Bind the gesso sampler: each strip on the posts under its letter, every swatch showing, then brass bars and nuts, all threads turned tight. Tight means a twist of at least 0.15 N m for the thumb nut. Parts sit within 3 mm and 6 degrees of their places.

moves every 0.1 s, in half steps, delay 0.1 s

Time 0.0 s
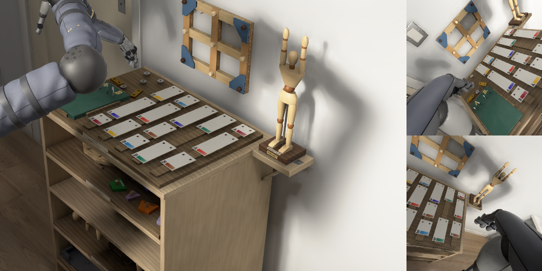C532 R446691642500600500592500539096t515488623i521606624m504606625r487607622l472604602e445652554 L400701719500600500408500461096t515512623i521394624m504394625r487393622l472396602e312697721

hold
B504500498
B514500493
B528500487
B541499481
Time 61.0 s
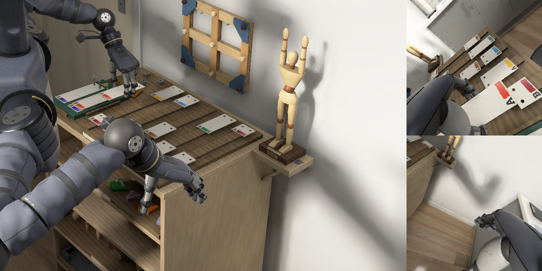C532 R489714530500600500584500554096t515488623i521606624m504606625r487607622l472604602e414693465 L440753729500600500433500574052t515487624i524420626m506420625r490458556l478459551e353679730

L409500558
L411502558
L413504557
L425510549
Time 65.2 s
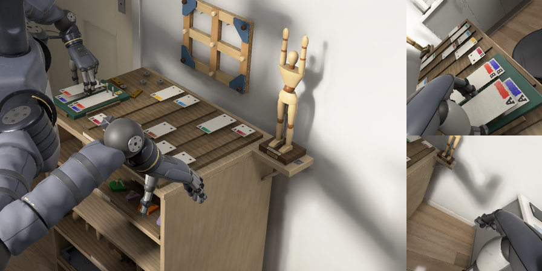C532 R489714530500600500584500554096t515488623i521606624m504606625r487607622l472604602e414693465 L410766748500600500433500574052t515487624i524420625m506421625r490457556l478459551e345679726

hold
hold
Lt500493500i500503500m500503500
L500498500t501500500i500501500m500501500
Lt500501500i500498500m500498500
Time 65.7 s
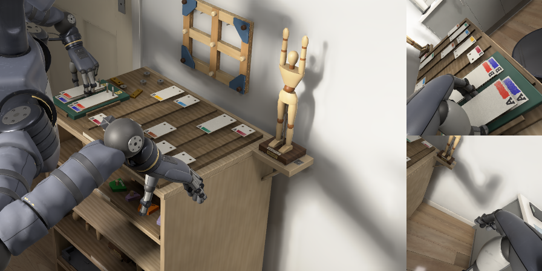C532 R489714530500600500584500554096t515488623i521606624m504606625r487607622l472604602e414693465 L410766748500600500433500574053t515488625i524420626m506420626r490457556l478459551e345679726

Lt500502500i500497500m500497500
Lt500502500i500497500m500497500
Li500498500
L500498500r500501502l501502502
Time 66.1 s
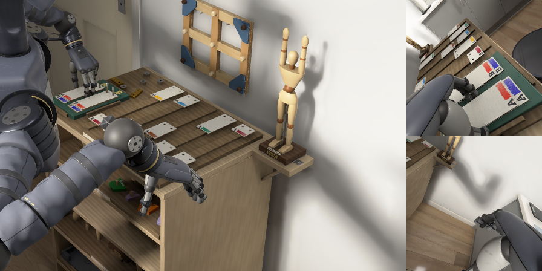C532 R489714530500600500584500554096t515488623i521606624m504606625r487607622l472604602e414693465 L410766748500600500433500574058t515490624i524417626m506417626r490457556l478459551e345679726

L500480500m500499500r500502506l500502505
L501458498r500501504l500502505
L513442481r500501502l500500503
L530436460r500502504l501500502
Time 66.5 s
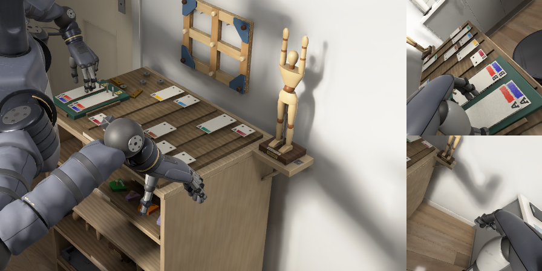C532 R489714530500600500584500554096t515488623i521606624m504606625r487607622l472604602e414693465 L411758747500600500433500574059t515491624i524417626m506416626r490459560l478461556e342676724

L546454436t500499500
L560482422l500500502
L568498413r500500502l500500502
L568504411
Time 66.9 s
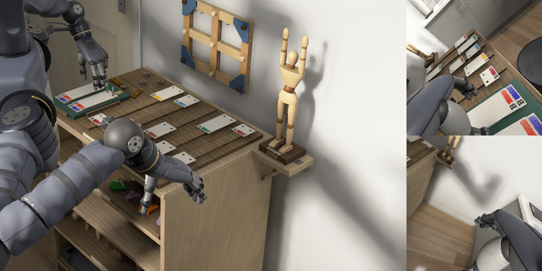C532 R489714530500600500584500554096t515488623i521606624m504606625r487607622l472604602e414693465 L423753731500600501433499574059t515490624i524417626m506416626r490461565l478461558e343674724

L566504412r500499501
L568504411r500499501
L568506411
L568506413
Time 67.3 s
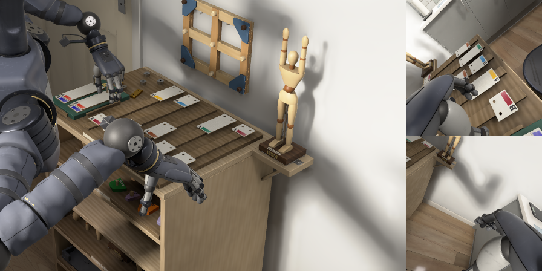C532 R489714530500600500584500554096t515488623i521606624m504606625r487607622l472604602e414693465 L438754711500600501433499574059t515490624i524417626m506416626r490460566l479461559e352676729

L566506414
L566504412
L568504411
L568504411
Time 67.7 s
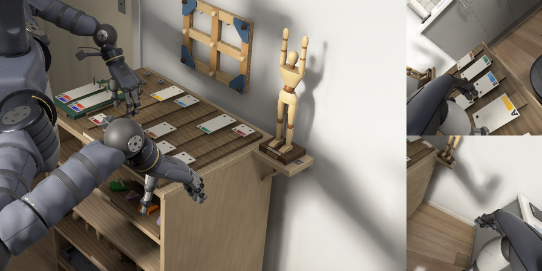C532 R489714530500600500584500554096t515488623i521606624m504606625r487607622l472604602e414693465 L453755692500600501433499575059t515490624i524417626m506416626r490460566l479461559e368683737

L568504411
L566506412
L564514414e611552503
L562526419
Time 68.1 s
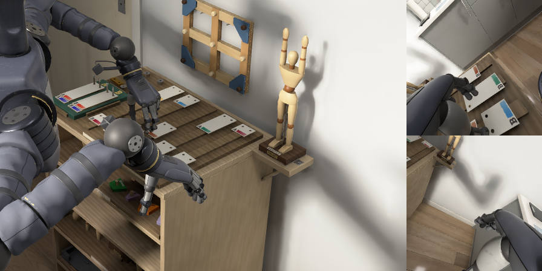C532 R489714530500600500584500554096t515488623i521606624m504606625r487607622l472604602e414693465 L467757672500600500433500574059t515490624i524417626m506416626r490460566l479461559e391696739

L546536443
L522546469
L507532490
L499512498
